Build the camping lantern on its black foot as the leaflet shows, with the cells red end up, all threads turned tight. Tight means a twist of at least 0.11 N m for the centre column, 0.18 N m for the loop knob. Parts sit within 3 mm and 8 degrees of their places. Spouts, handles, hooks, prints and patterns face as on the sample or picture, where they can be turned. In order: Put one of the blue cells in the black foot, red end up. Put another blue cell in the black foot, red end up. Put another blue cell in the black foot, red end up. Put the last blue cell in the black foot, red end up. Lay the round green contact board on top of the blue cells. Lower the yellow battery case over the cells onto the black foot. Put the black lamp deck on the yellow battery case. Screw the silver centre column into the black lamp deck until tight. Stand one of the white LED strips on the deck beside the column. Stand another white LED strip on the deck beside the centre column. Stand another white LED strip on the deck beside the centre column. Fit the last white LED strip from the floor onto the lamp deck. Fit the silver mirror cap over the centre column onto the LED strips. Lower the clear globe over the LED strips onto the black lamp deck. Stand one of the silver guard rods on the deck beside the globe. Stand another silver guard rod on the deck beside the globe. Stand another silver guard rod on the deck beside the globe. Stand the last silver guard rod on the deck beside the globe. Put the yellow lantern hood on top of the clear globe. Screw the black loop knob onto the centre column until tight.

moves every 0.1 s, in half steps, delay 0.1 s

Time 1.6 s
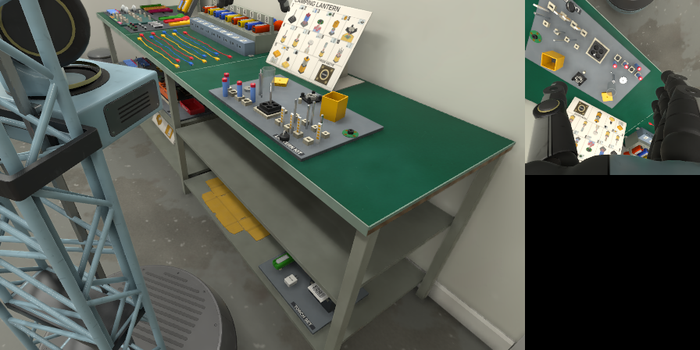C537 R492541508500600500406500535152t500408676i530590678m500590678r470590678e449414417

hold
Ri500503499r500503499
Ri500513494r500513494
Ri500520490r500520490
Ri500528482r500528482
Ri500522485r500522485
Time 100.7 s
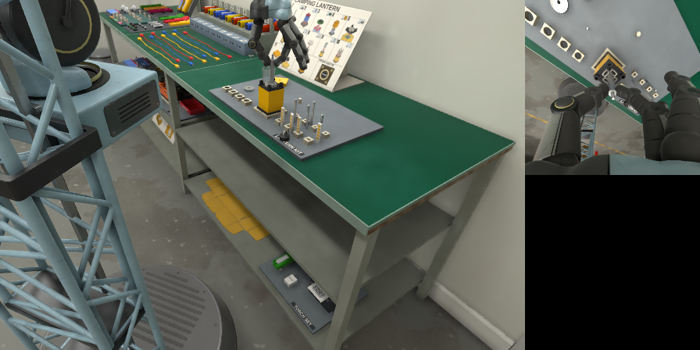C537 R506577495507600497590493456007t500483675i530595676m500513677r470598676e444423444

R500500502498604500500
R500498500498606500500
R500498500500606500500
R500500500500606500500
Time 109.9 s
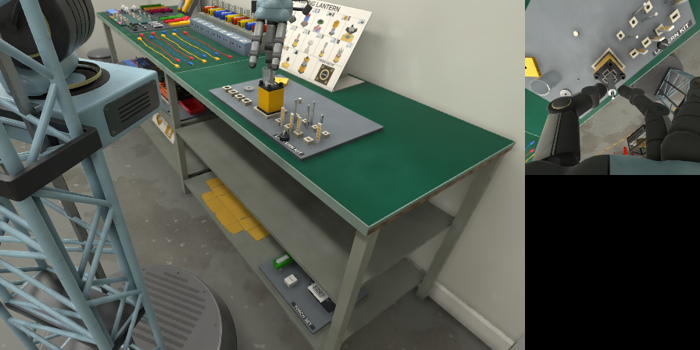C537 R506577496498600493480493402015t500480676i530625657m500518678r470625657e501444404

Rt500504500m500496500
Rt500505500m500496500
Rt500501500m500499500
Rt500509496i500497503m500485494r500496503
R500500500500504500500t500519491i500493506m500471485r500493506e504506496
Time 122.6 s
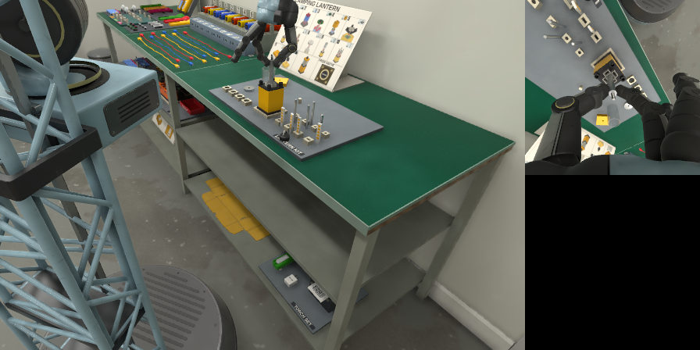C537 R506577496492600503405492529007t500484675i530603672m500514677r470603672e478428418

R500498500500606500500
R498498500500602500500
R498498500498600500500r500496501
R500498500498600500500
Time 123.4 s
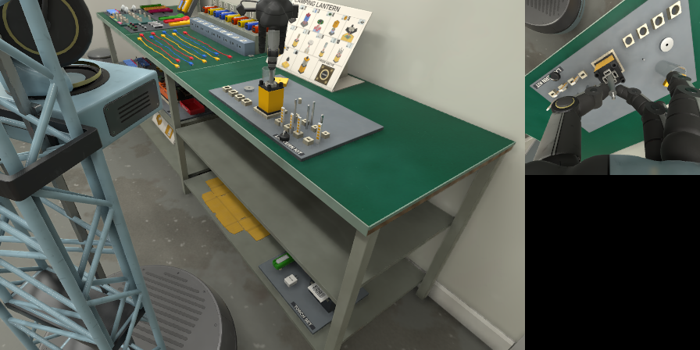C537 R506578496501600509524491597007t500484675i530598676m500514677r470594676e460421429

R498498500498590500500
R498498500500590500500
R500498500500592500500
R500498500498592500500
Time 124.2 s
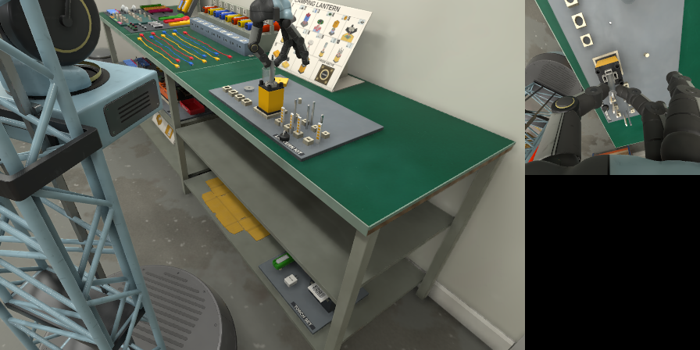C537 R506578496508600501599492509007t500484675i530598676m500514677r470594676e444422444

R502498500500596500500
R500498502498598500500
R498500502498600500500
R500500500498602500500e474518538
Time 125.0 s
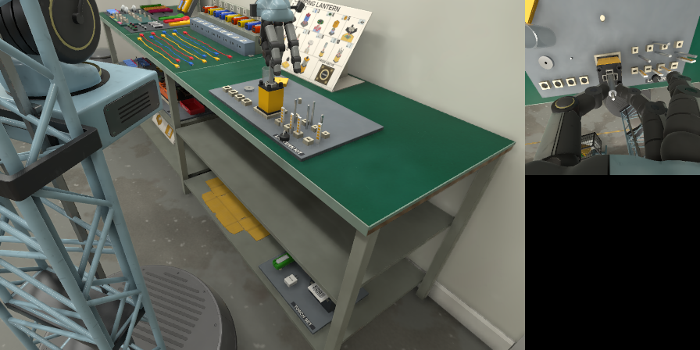C537 R506578496502600493530493405007t500484675i530598676m500514677r470594676e432428459

R502498500500556500500
R500498500500550500500
R500498500500544500500
R500498500500538500500
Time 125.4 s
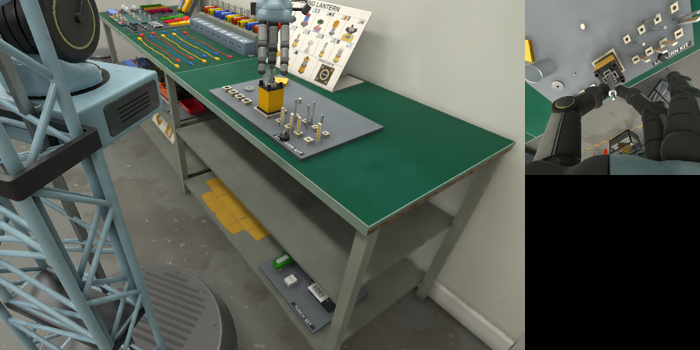C537 R506578496499600493493493401007t500484675i530598676m500514677r470594676e430431462

R500498500500534500500
R500498500500532500500
R500498498500528500500
R500498500500522500500
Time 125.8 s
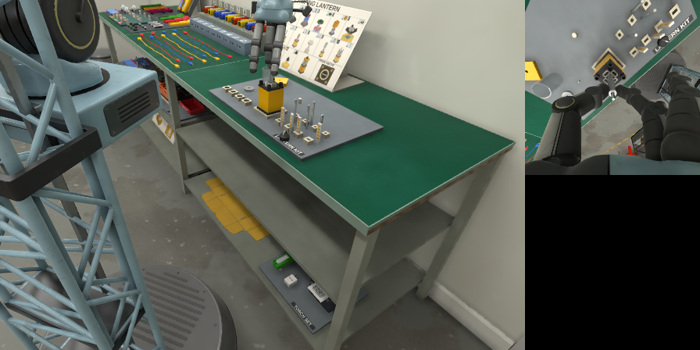C537 R506578496498600493471492405007t500484675i530598676m500514677r470594676e429432464

R500498500500516500500
hold
hold
hold
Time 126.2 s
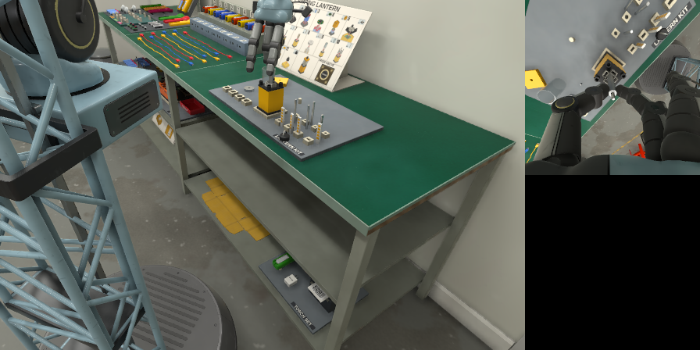C537 R506578496497600493465492407007t500484675i530598676m500514677r470594676e428432465

hold
hold
R502498498
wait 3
Rt500519492m500470485
Rt500507498m500489496
R500496500t500499500m500500501
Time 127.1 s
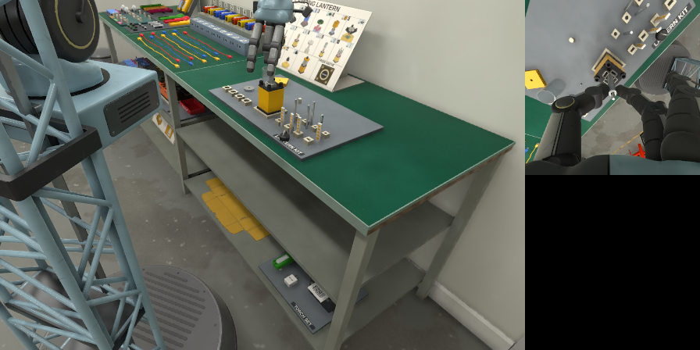C537 R506578496497600493465492407008t500483675i530598676m500514678r470594676e429432465

Rm500501500
Rt500500499
Rt500500499m500500499
Rt500498499i500502499m500503499r500502499
Rt500496499m500504499
hold
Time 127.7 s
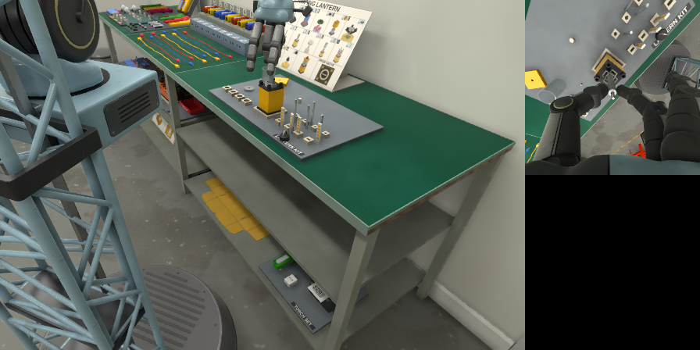C537 R506577496497600493464492407013t500480675i530598675m500517678r470595676e428432465

Rt500498500i500507496r500508497
Rt500499501i500514491m500501501r500514492
Ri500519487m500501501r500521488
Rr500519488
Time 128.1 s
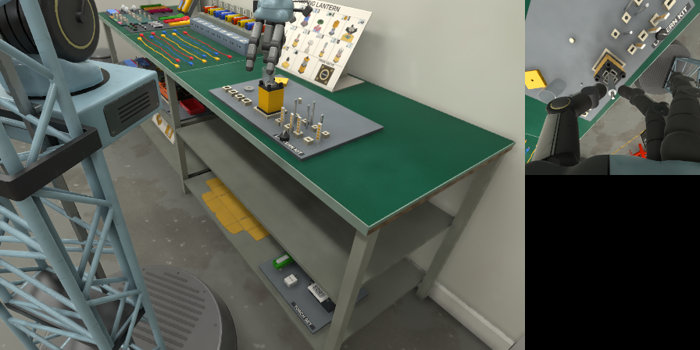C537 R506577496497600493464492407019t500477675i530608670m500520678r470605671e428432465

Ri500512491r500514490
R500496500i500508494r500507494
R500486500r500504496
R500470498500498500500i500502498r500505496
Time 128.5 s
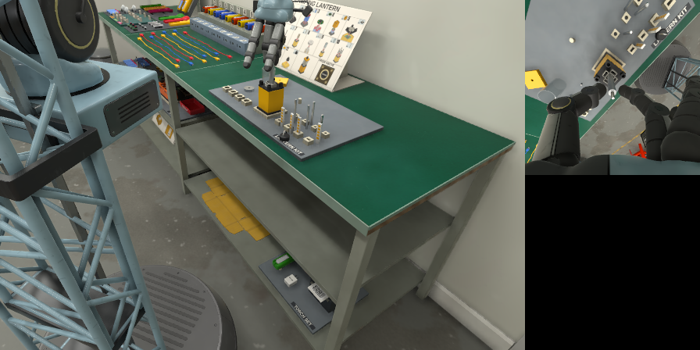C537 R506577496497600493464492407020t500477675i530623658m500521678r470620661e428432464

R503452494500492500500
R507442489500484500500i500502498
R514450477500476500500i500504496
R524468462500468500500
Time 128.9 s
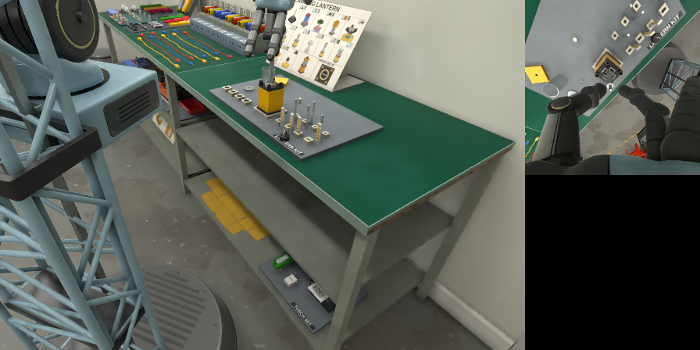C537 R507567494498600493472493404020t500477675i530622660m500521678r470624657e427427458

R538492442498458500500
R550510423498450500500
R558530407500446500500
R562544402500444500500
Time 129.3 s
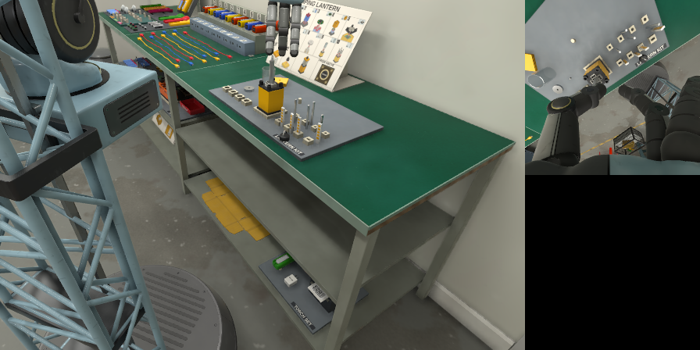C537 R517567479501600492508492401020t500477675i530622659m500521678r470625657e435424451

R562552404500446500500
R557556409500450500500
R553560417500452500500
R548564422500454498500
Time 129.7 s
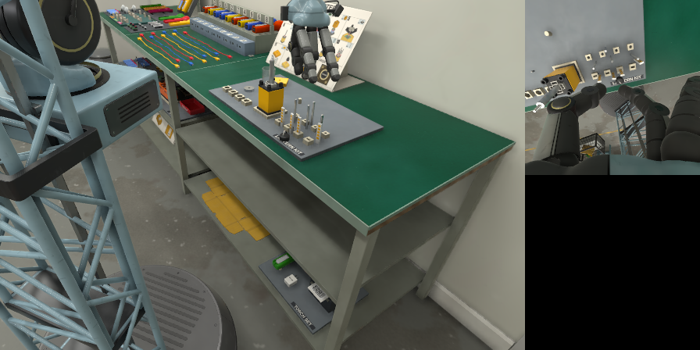C537 R528577462503600493540492409020t500477675i530622659m500521678r470625657e450426446

R543564434500456498500
R534562443500460498500
R524556460500468498500
R515546475500476498500
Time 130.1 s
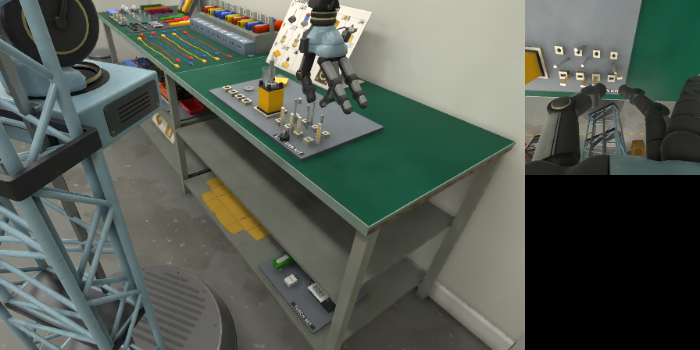C537 R537591449505600494566492425020t500477675i530622659m500521678r470625657e465430442

R507536489500484500500
R502528496500492500500
R502524498
R498522500
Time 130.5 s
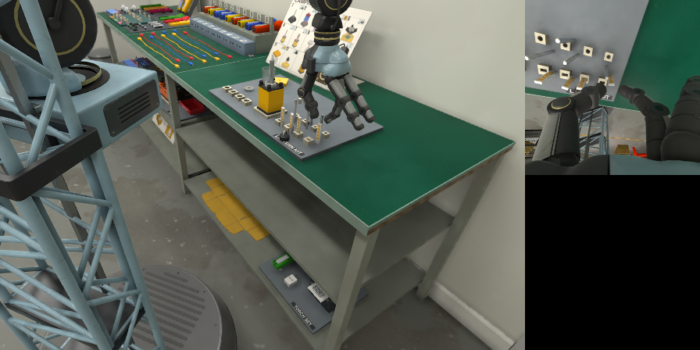C537 R539598447506600495573492432020t500477675i530622659m500521678r470625657e470434442

R498520500
R500518500
R500514500
hold
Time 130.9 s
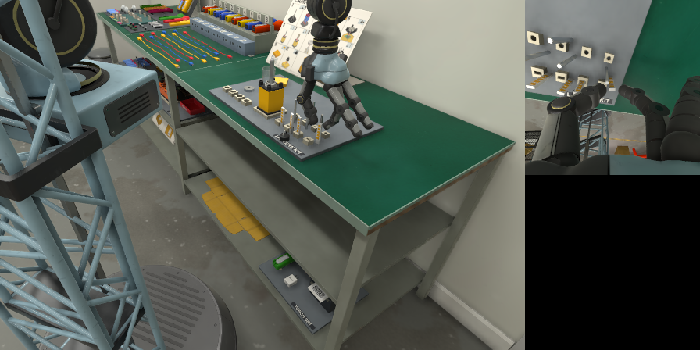C537 R538602447506600495573492432020t500477675i530622659m500521678r470625657e473436443

hold
hold
Rt500499500i500503497
R500500500500498500500t500503500m500496500
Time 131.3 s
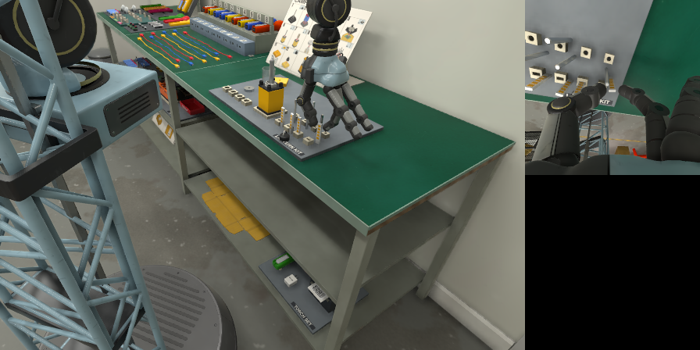C537 R538603447506600495573492432020t500477675i530622660m500521678r470625657e473436443

Rt500504500m500495500
Ri500503497m500495500
Rt500504501m500495500
Rt500504501m500495500
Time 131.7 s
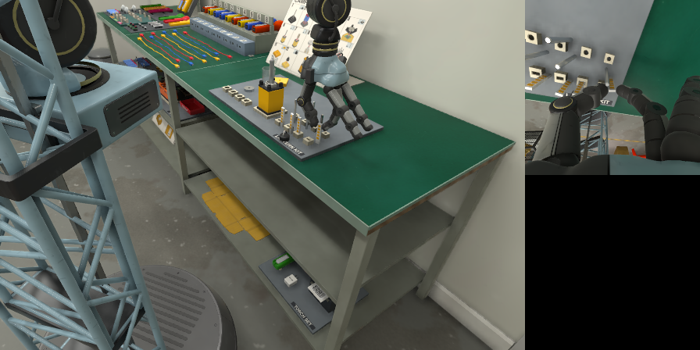C537 R538603447506600495573492432011t500481676i530621660m500516678r470625657e473436443

Rt500504500m500495500
Rt500504498m500493497r500499501
R500498500t500514494i500501499m500478489r500495504
R500488500t500523488i500497502m500465479r500493506
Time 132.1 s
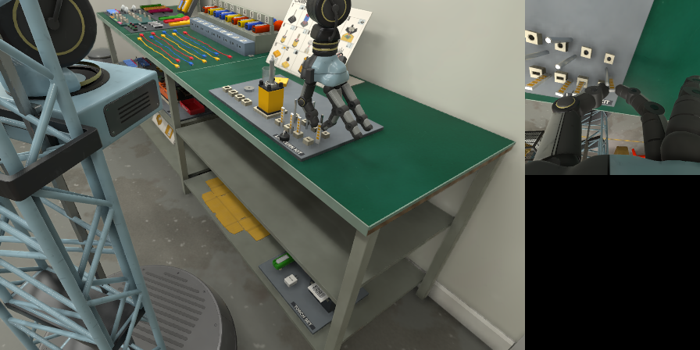C537 R538602447506600495573492432007t500483676i530620661m500513678r470624658e473436443

R500474500t500526487i500493505m500462477r500493506
R500468500i500493505m500462477r500492506
R500470500t500525487i500496503r500492506
R500482500i500499500r500492506
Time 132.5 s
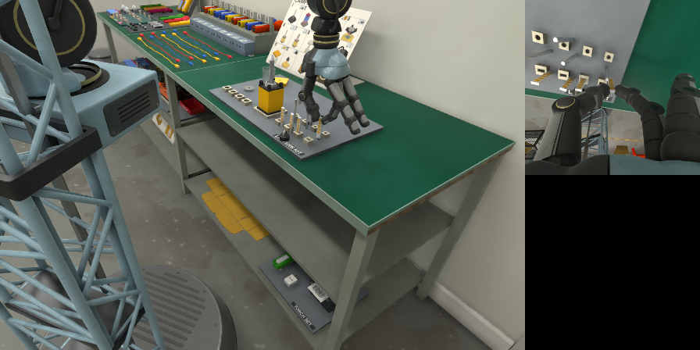C537 R538597447506600495573492432005t500484675i530608670m500512677r470614665e469433441

Ri500501499r500492505
R500500500i500501499r500492505
Rr500493504
Rr500493504
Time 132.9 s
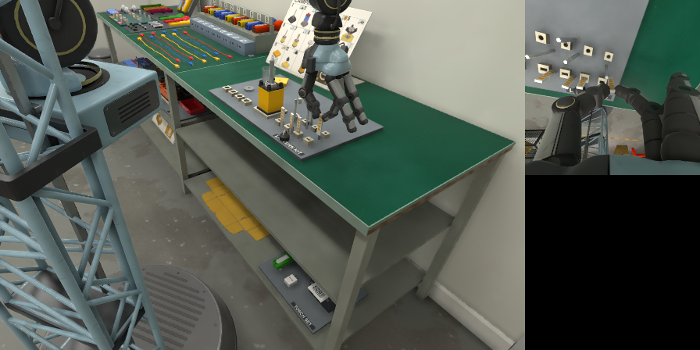C537 R538596447506600495573492432005t500484675i530603673m500513677r470605671e469432441

hold
Rr500495503
R500502500
hold
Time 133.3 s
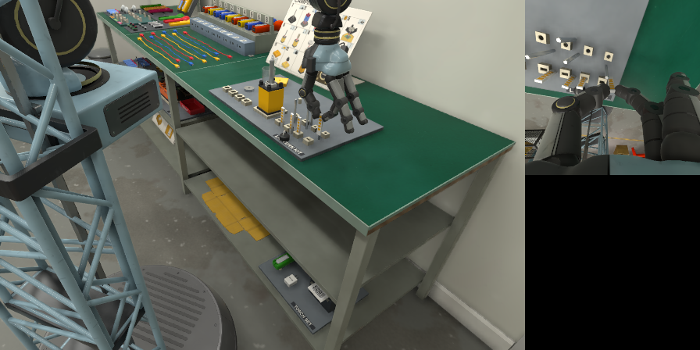C537 R538596447506600495573492432005t500484675i530603673m500513677r470599675e469432441

hold
hold
R500484500
R500466502
R497440506500502500500
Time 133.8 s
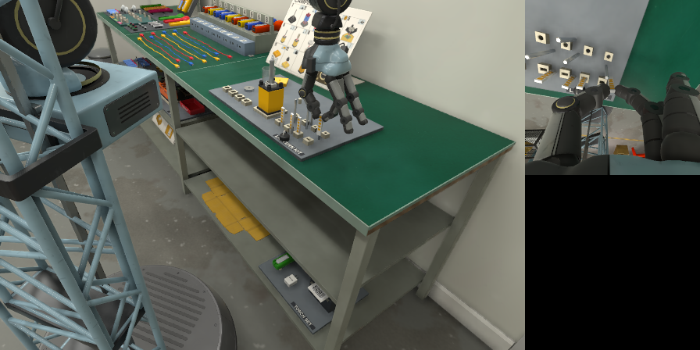C537 R539594447506600495573492432005t500484675i530603673m500513677r470599675e467431441

R493424513500504500500
R487414533500506500500
R476414554498508500500
R466422579498510500500
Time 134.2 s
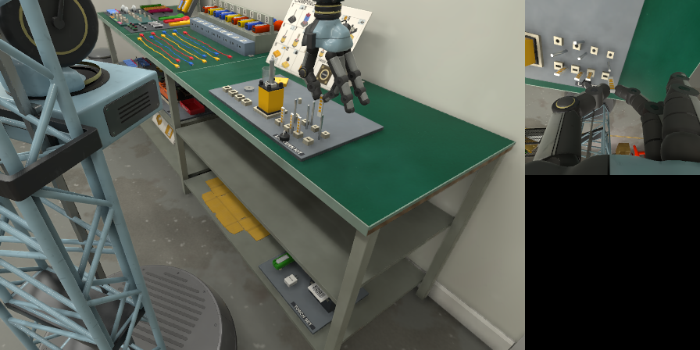C537 R537579451506600495571492430005t500484675i530603673m500513677r470599675e454423438

R458432598498510500500
R453444608500510500500
R449456611500512502500e454494519
R444468613500512502500
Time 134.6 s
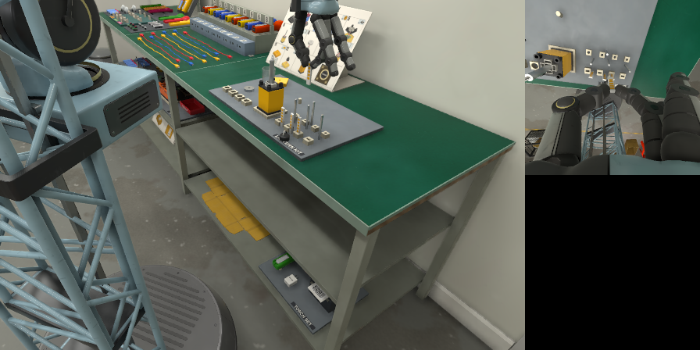C537 R526564474506600494564491424005t500484675i530603673m500513677r470599675e442420441

R445480611500512500500
R444498599500510500500
R450514579500510500500
R461534552502508500500
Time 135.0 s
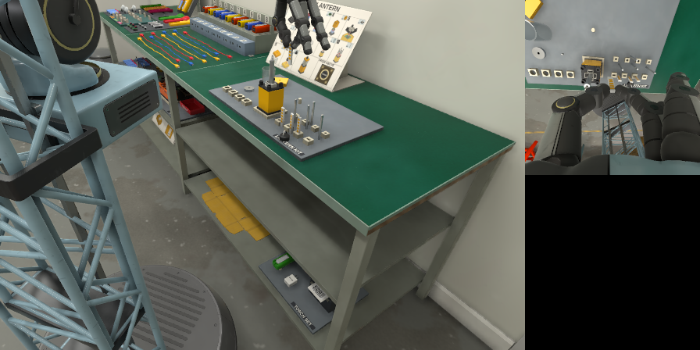C537 R515562492506600493559491420005t500484675i530603673m500512677r470599675e435423449

R469546531502506500500
R477552512
R484550500
R490542495
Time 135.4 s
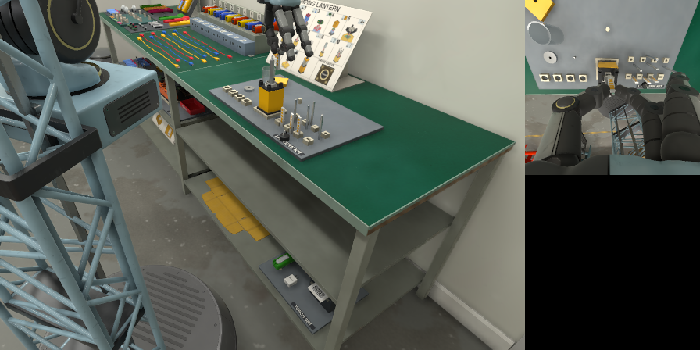C537 R509572498505600493556491418005t500484675i530603673m500513677r470599675e434426455

R494528495
R498514498500502500500
hold
hold
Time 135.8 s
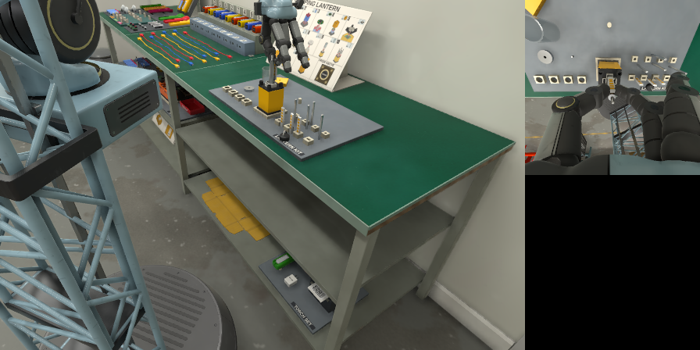C537 R508577497505600493555491417005t500484675i530603673m500513677r470599675e435428457

hold
R500500500
R500504500
R500506500
R500508500
R500508500
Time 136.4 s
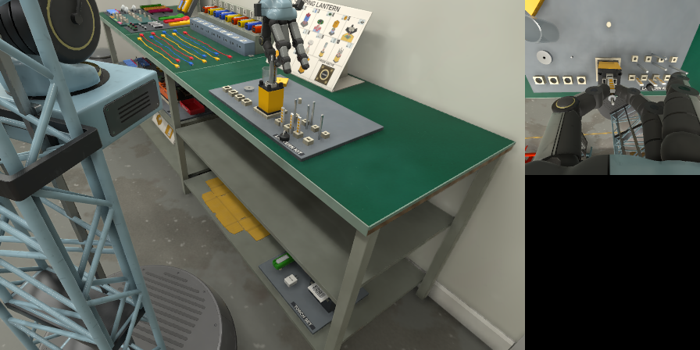C537 R508578497505600493555491417005t500484675i530603673m500513677r470599675e436428457

R500508500
hold
R500502500
hold
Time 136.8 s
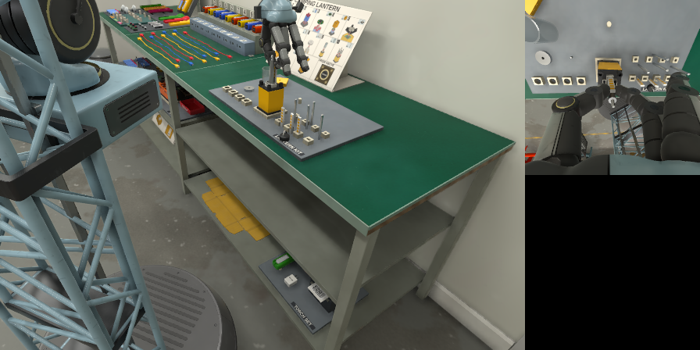C537 R508579498505600493555491417005t500484675i530603673m500513677r470599675e436428458

hold
R500506500
R500512500
R500516500
R500516500
R500514500
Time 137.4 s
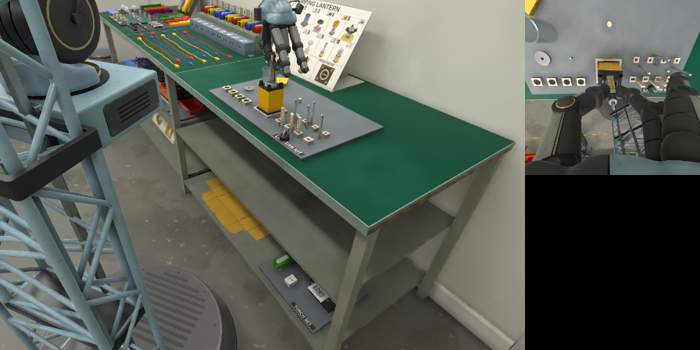C537 R508581498505600493555491417005t500485675i530603673m500513677r470599675e437429459

hold
R500504498
R500500498
hold
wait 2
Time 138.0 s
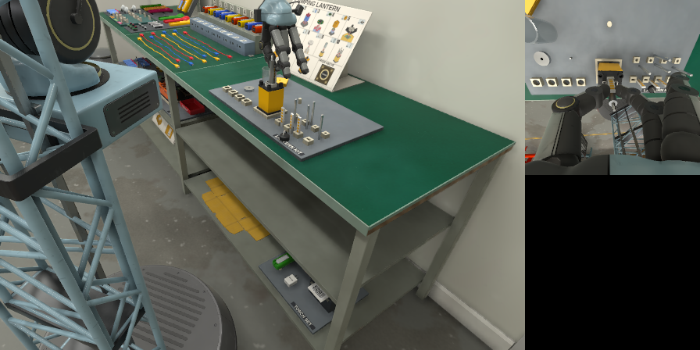C537 R508581498505600493555491417005t500485675i530603673m500513677r470599675e437429459

hold
Rt500513495i500503499m500479491
Rt500501500i500501500m500499500
Rt500499500m500501500
hold
R500502500t500499499m500500499
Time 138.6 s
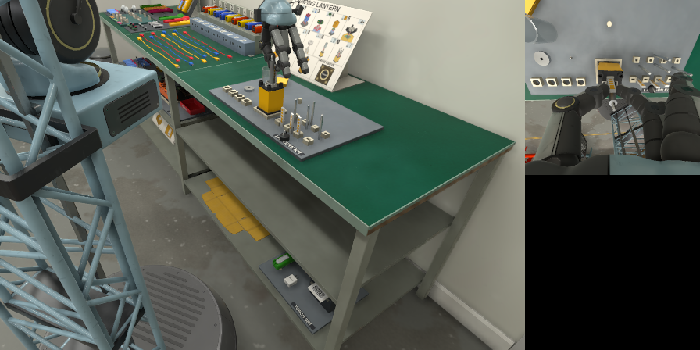C537 R508581498505600493555491417009t500483675i530604673m500515678r470599675e437429459

Rt500499500i500502499m500500499r500502499
Rt500495500i500505497m500505500r500505497
Rt500493500i500509494m500506500r500514491
Rt500493501i500515489r500515491
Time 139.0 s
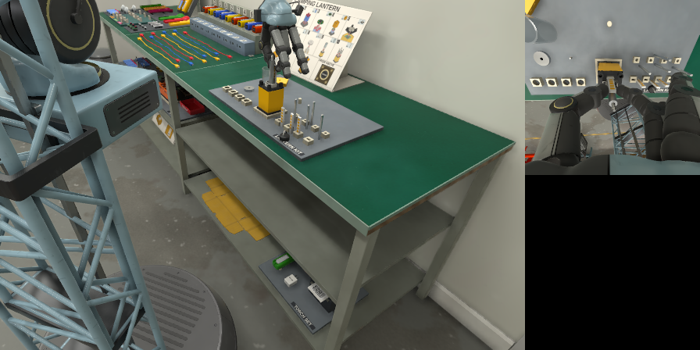C537 R508581498505600493555491417016t500479675i530607671m500519678r470604672e437429459

Rt500497501i500511492r500515489
Rt500500501i500507494r500513490
Ri500510491r500510492
Ri500509492r500507494
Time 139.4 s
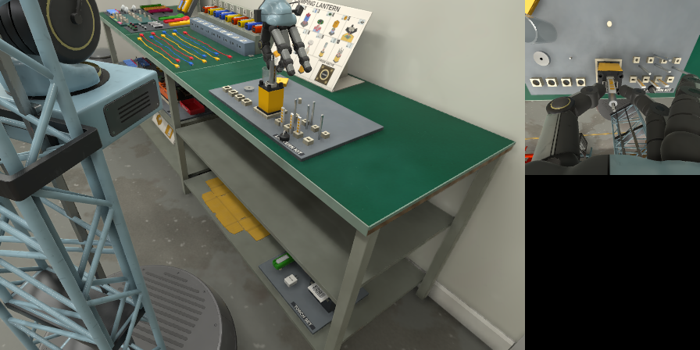C537 R508581498505600493555491417022t500476676i530615665m500521678r470621660e437429459

Ri500511490
Ri500509492
R500492500t500502500i500506495m500498500r500503497
R500478500t500503499i500504496m500497499r500504496
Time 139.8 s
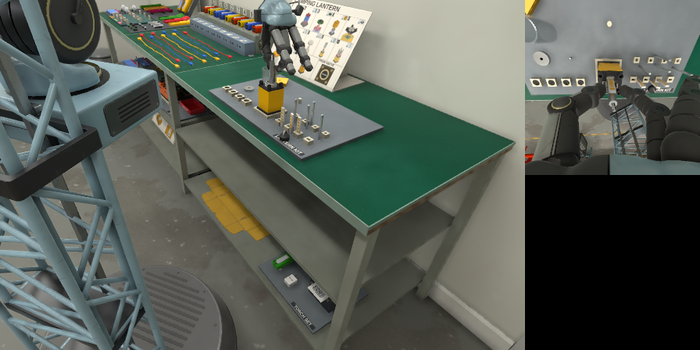C537 R508581498505600493555491417021t500477676i530621660m500521678r470620661e436429458

R500456498500502500500t500508497i500500499m500489496r500502498
R500432498500508500500t500501500i500502498m500499501r500505496
R503422492500516500500t500503499i500503497m500496499r500504496
R508424485500528500500t500507498i500501499m500491497r500501499
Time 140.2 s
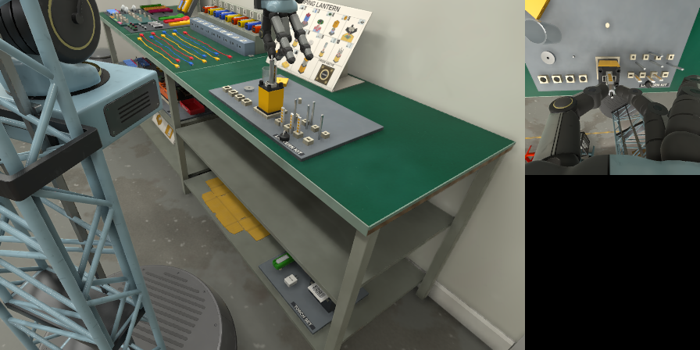C537 R509568497505600493550491414012t500481675i530620661m500516677r470620661e432424452

R511444473500540502500t500498501i500505496m500502501r500505496
R516468459500550502500r500505496
R524498440500560500500i500505496r500505496
R532526423500572500500i500505496r500504496
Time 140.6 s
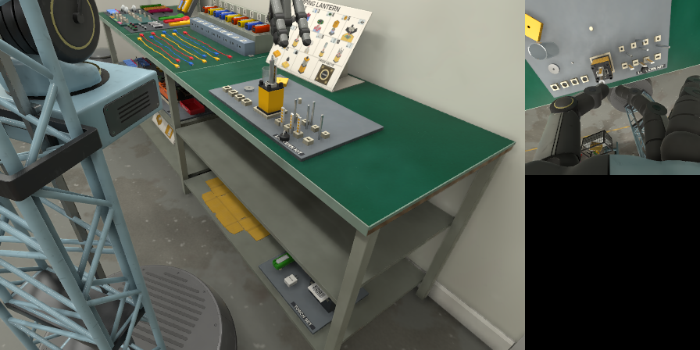C537 R512561489502600492518492402013t500480675i530622660m500517677r470623659e430422449

R537550411500580500500i500503497r500502498
R538570405498582502500
R537580407498580500500i500502498r500504497
R535590413500578500500
